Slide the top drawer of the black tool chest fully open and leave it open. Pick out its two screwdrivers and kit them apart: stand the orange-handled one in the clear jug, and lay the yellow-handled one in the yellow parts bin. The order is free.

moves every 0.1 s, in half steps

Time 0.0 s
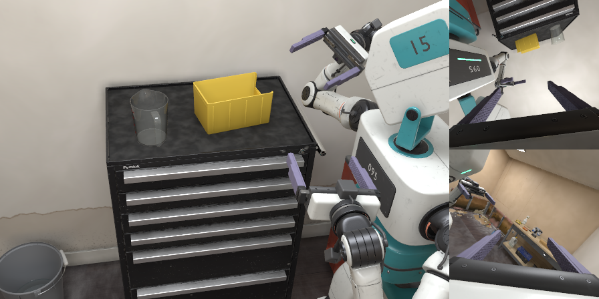C537 R560662554423507436440459568128e583723621 L556671468490507599401488491128e582736381

hold
R500494500 L500494500
R500480500e501480502 L500480500e500480500
R500464500e499466498 L500466500e500464500
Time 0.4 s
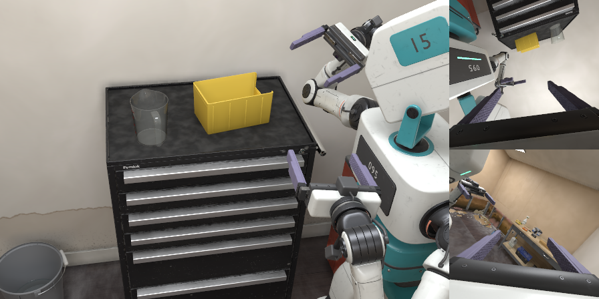C537 R560658555423507436440459568128e584721621 L556667468490507599401489491128e582734381

R500458500e499458498 L500458500e502458499
R500462500e499462498 L500462500e502460499
R500472500e499472498 L500472500e503470501
R500488500 L500488500
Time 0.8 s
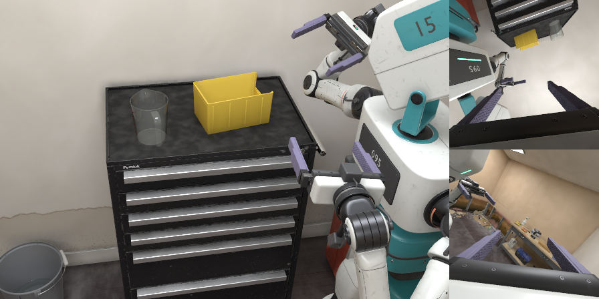C537 R560651554423507436440459568128e583713621 L556660468490507599401488491128e582725381

R500498500
hold
hold
hold
L499510510496500501460
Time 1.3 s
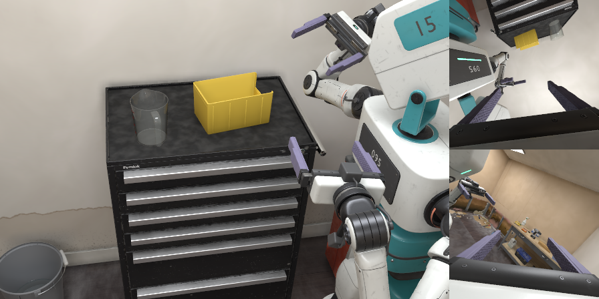C537 R560651555423507436440459568128e583712621 L556660468490507599401488491128e582725381

L498526523489500502460
L496546541479498504460
L492564556470498506500
L488578568464498507500
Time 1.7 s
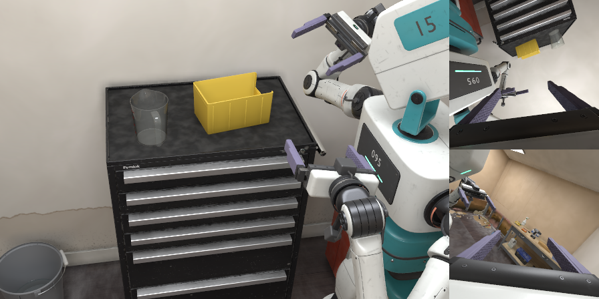C537 R560651554423507436440459568128e583712621 L555670476489521597401485493128e580722381

L484586573461500509500
L479588574460502512500
L477586573461502514500
L474584573465504516460e451476552
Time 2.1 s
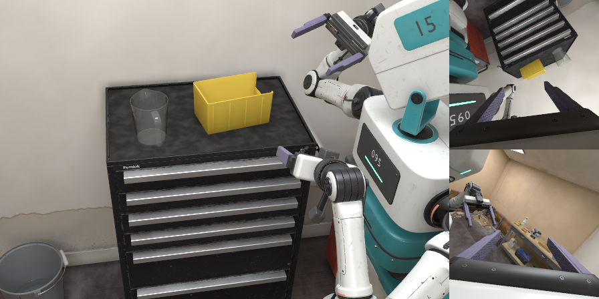C537 R560651554423507437440459568128e583712621 L550689493488547587403475500098e570715387

L471584572467506519460e455486559
L468582572471510522474
L468580572476514526500
L469580573483518528500
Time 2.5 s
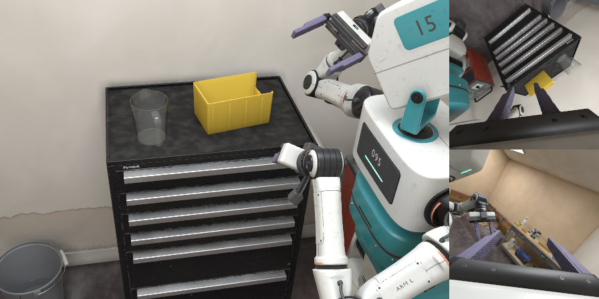C537 R560651555423507437440459568128e583712620 L544707508485563576409461514053e562713400

L472578577488520532500
L478578579497522535500
L484576580504524538500
L494574581511526538500
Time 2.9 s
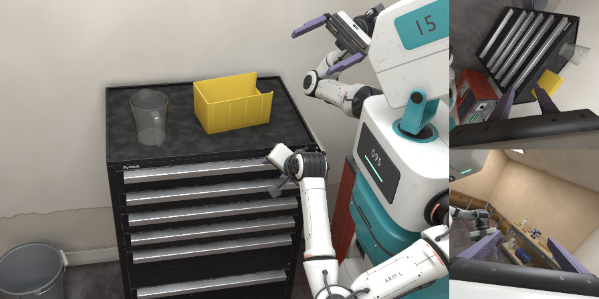C537 R560651555423507437440459568128e583712620 L539724525482562576425441530053e561720410

L502572583517526539500
L509572583519524540500
L517572583524522539500
L524570583527518540500
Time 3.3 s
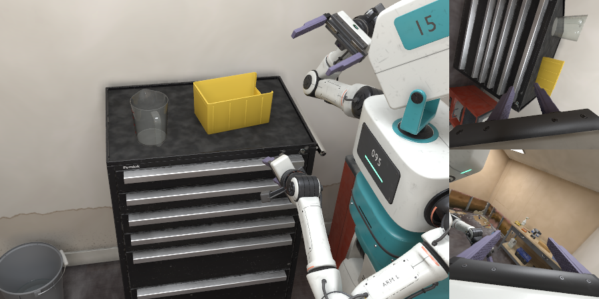C537 R560651555423507436440459568128e583712620 L540737541481548586449421533053e568734415

L529568579528516539500
L535566578528514539500
L538566575528510539500
L539560570528508534500
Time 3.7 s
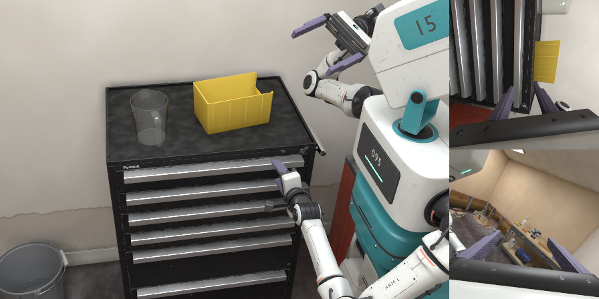C537 R560651554423507436440459568128e583712621 L548754560481521596482403518053e578746422

L535554560524506529500
L524540544519504521500
L515524526512502514500
L508510512
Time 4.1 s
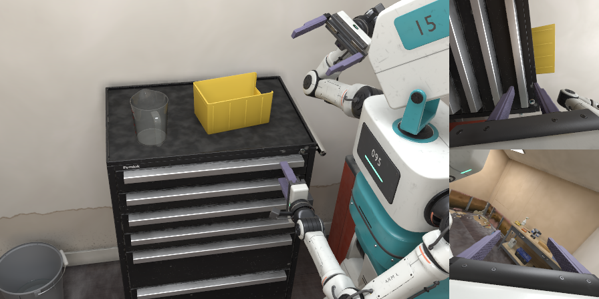C537 R560651555423507437440459568128e583712620 L554763570482504598499400504053e582750431

L502504503
hold
hold
hold
hold
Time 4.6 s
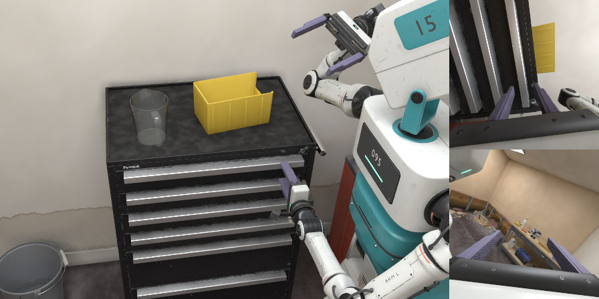C537 R560651555423507436440459568128e583712620 L554763571482504598499400503053e582751432

L498502511500500500496
L497506524
L495508539
L493508550
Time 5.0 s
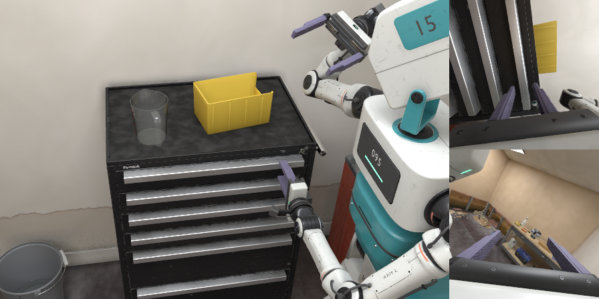C537 R560651554423507436440459568128e583712620 L554764576482503598499400503049e582750437

L493506550
L494504545
L495502532
L496500519
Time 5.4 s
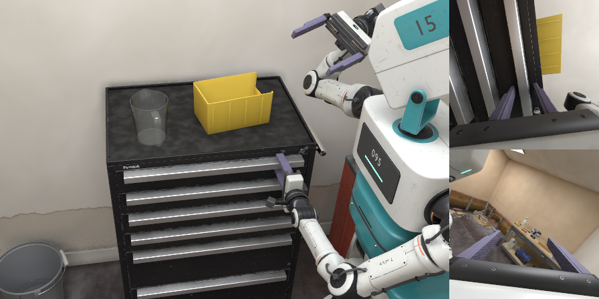C537 R560651555423507437440459568128e583712620 L552765585482503598499400503049e581747447

L498500508
hold
hold
L500500500500500500460
L500502500500500500460
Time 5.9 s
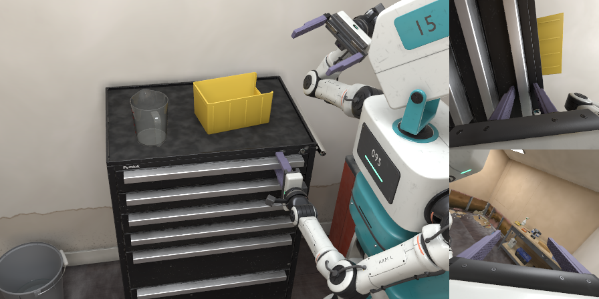C537 R560651555423507436440459568128e583712620 L552765586482503598499400503049e580747448

L500502500500500500460
L500500500
L500500500500500500461
L500500500
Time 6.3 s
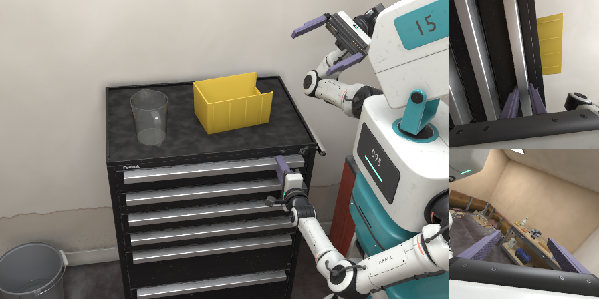C537 R560651555423507436440459568128e583712620 L552765586482502598500400502024e581747448

hold
L501500497
L502500492
L505500475
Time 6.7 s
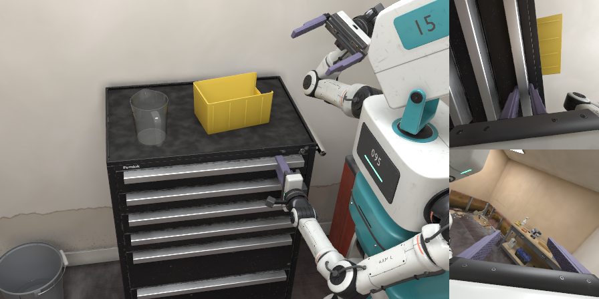C537 R560651555423507436440459568128e583712620 L552765586482502598500400502024e581747448

L509500456
L513500429
L517500407
L519500396
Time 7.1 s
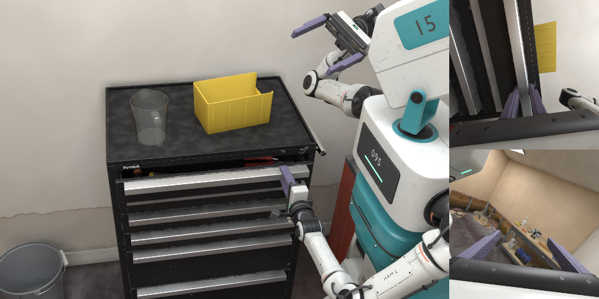C537 R560651555423507436440459568128e583712620 L555765570482502598500400502024e583751434

L519500396
L518500394
L519500391
L521500390
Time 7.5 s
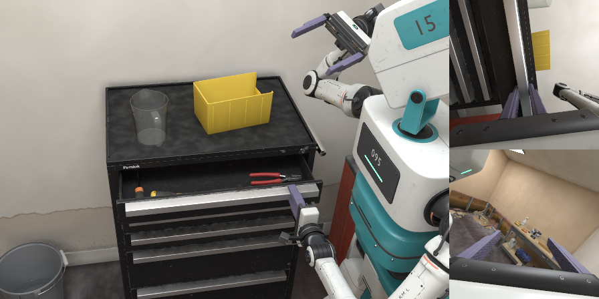C537 R560651555423507436440459568128e583712620 L559765547482502598500400502024e586750411

L520500393
L520500393
L520500393e513446405
L521500390
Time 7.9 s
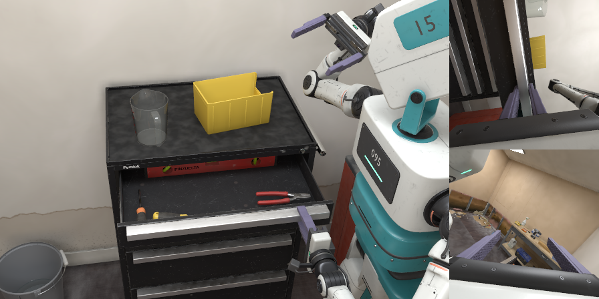C537 R560651555423507436440459568128e583712620 L563765526482501598500400501024e590741390

L520500393
L519500398
L517500407e516430437
L516500422e513438451
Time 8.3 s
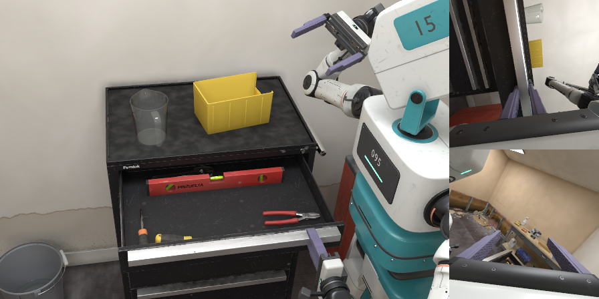C537 R560651555423507436440459568128e583712621 L567765504482501598500400501024e594727374

L512500439
L509500460
L507500474
L504500485
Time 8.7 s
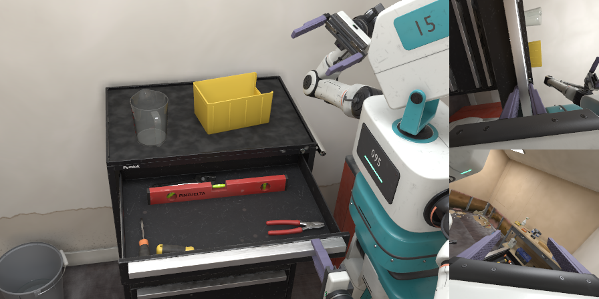C537 R559651555423507436440459568128e583712621 L569765494483501598500400501024e596720369

hold
L503500491
hold
hold
L502500499500500500500
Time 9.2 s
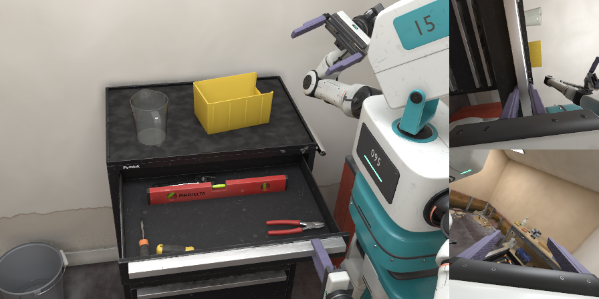C537 R559651555423507436440459568128e583712621 L569765494482501598500400501024e597720369

hold
hold
hold
L500500500500500500500
hold
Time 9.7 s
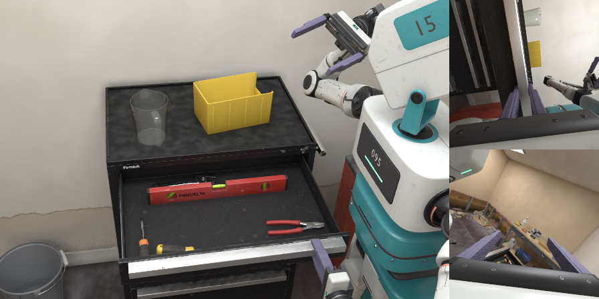C537 R560651555423507436440459568128e583712621 L569765494482500598500400500023e596721369

hold
hold
L500500500500500500530
hold
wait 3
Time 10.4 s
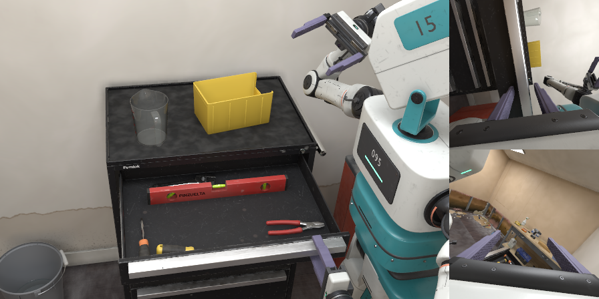C537 R560651555423507436440459568128e583712621 L569765494482500598500400500053e596721369

hold
R497502499500500500460 L501500497
R489510502501500497460 L503500486497500499500
R476520504500500493460 L505498475494500499500
R454534507498498487500 L507492467
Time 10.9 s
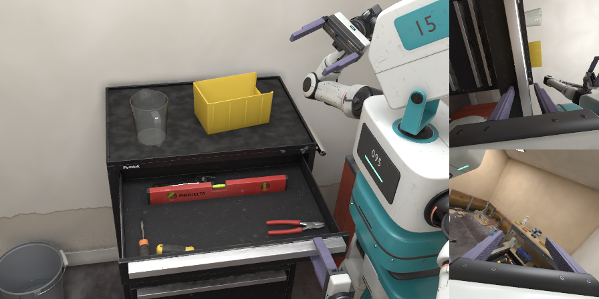C537 R557654555423509436439460568107e583715620 L569765491482502598500400502053e598718367

R436550509498498482460 L508480461500500500500
R425562509499500477460 L506460458503500501500
R419568508499502474477 L507444460503502501536
R418572504499502474500 L507434467
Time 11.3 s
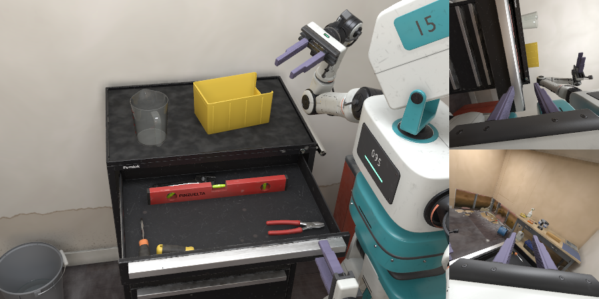C537 R542666556427521435432472568045e583726614 L571757482482501598500400501053e604709361

R418574499499502474500 L504436478
R419574494499502474500 L503450483
R421574490500504471500 L502468489
R424576483502506470500 L501486494
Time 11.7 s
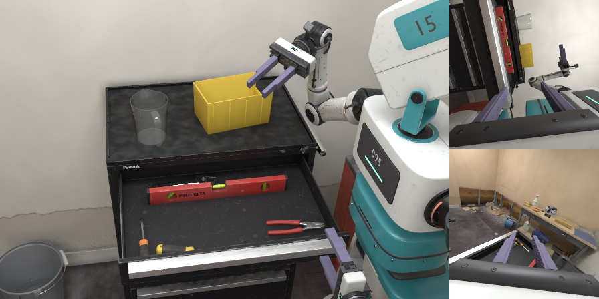C537 R524682555432535436428486568045e587731612 L572746478483501598500400501089e610700357

R425578478502506470500
R428578471503508472500
R431576464503508472500
R435576459503510472500
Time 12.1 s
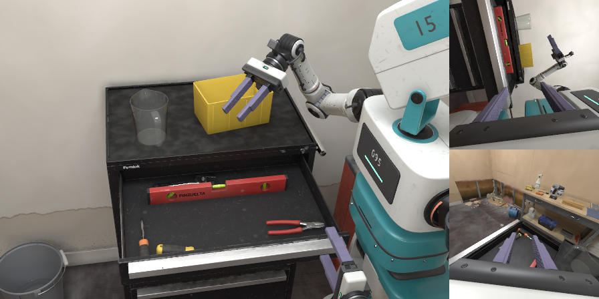C537 R508699549439551439430501571045e587725616 L572746478483501599500400501089e610700357

R440574456503512472500e482424531
R451562458503510476500e484408534
R461552463504510481500e469430516
R463550467502512482500e447486485
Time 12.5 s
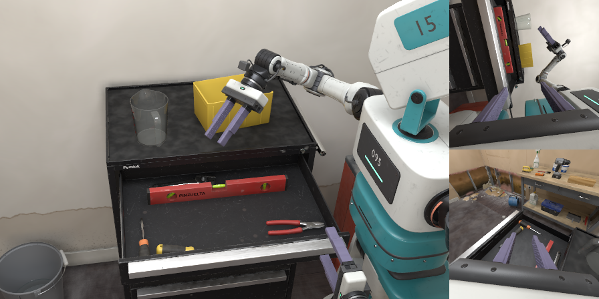C537 R498714540446564445436512576045e582709621 L572746478483501599500400501089e610700357

R460556457503514479500e420528455
R457564442506514477500
R458566434509516474500
R462568432511520473500
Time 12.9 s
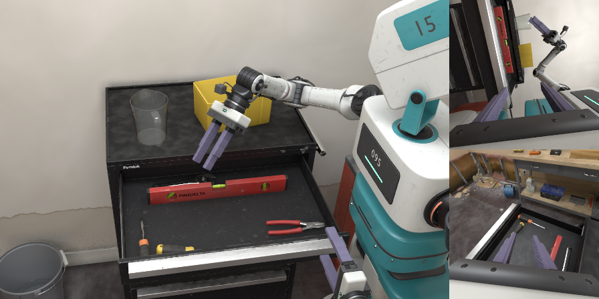C537 R489728528453575454448519583045e562716608 L572746478483501599500400501089e610700357

R465566430512522475500
R468564430513524477500
R470562433516526480500
R474558436517526482500
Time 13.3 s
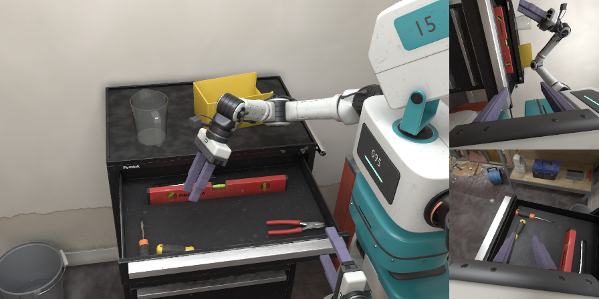C537 R482742513461587470467517593045e546720587 L572746478483501599500400501089e610700357

R478552442518528483500
R480548448519528485500
R482540459517526489500
R486532468516524492500
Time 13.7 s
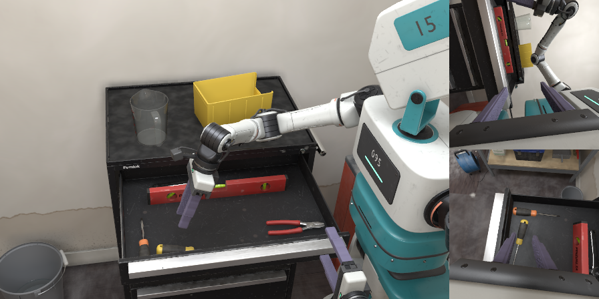C537 R478752502467594487485508599045e537719566 L572746478483501599500400501089e610700357

R489522481513518494500
R495512489508510497500
R497506495503506501500
hold
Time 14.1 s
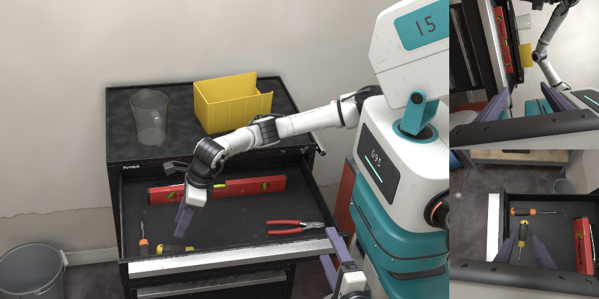C537 R476756498470595499498500600045e535717558 L572746478483501599500400501089e610700357

R500500500
hold
hold
R498508501494498499500
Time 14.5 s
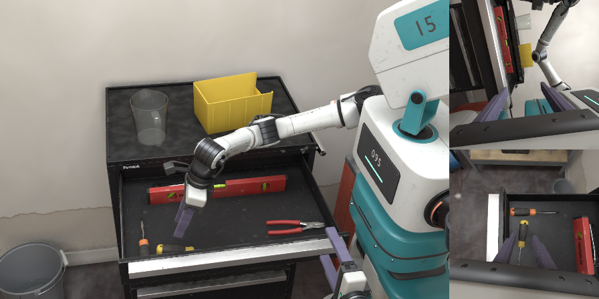C537 R476756498470595499498500600045e535717558 L572746478483501599500400501089e610700357

R494518502490498499500
R488534503486500500500
R485552503483500499500
R484564498488500501500
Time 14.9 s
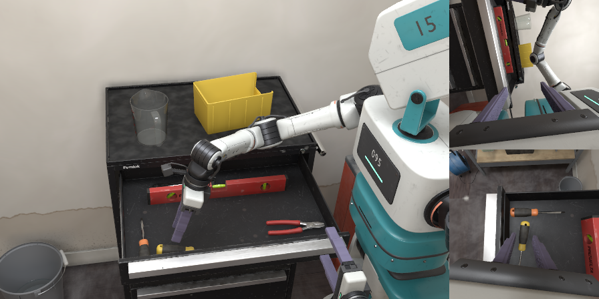C537 R473763499471595490497510599045e538722562 L572746478483501599500400501089e610700357

R486566493496500501500
R489558491
R491546494
R495532496
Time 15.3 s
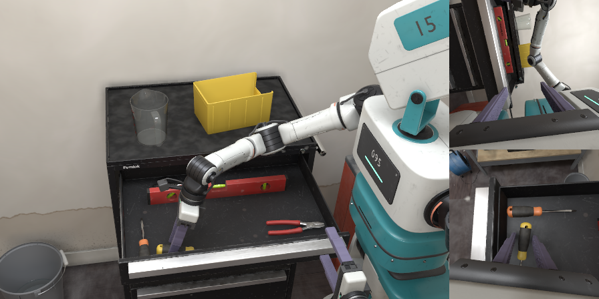C537 R471776497471595488497512599045e540726561 L572746478483501599500400501089e610700357

R496518498
R499508498
hold
R500500500
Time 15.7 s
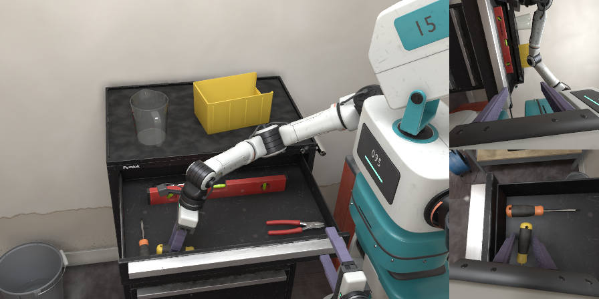C537 R470779497470595488497512599045e540727561 L572746478483501599500400501089e610700357

R500500500500500500460
R500500500500500500460
R500500500500500500460
hold
R500500500500500500468
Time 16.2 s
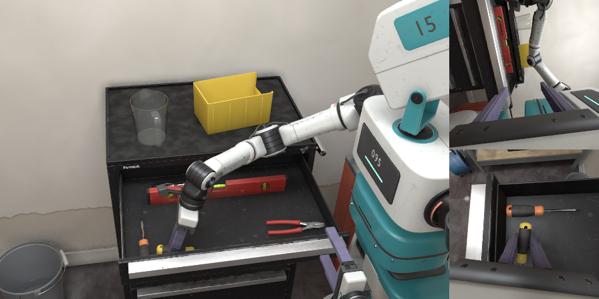C537 R470779497470595488497512599031e540727561 L572746478483501599500400501089e610700357

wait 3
R501488502
R502476506
R503458515501500502500
R505444526502500503500
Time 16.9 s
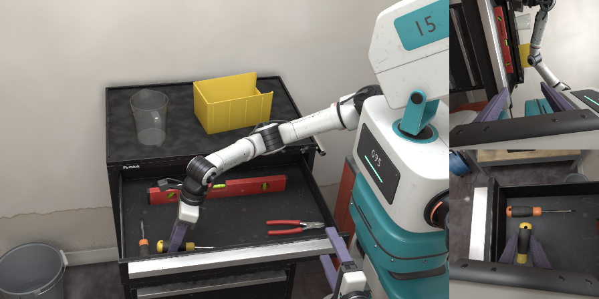C537 R471774499470595488497512599031e539725562 L572746478483501599500400501089e610700357

R507434543505502504500
R511432563507502507500
R510434577508502509500
R513436585508502509500
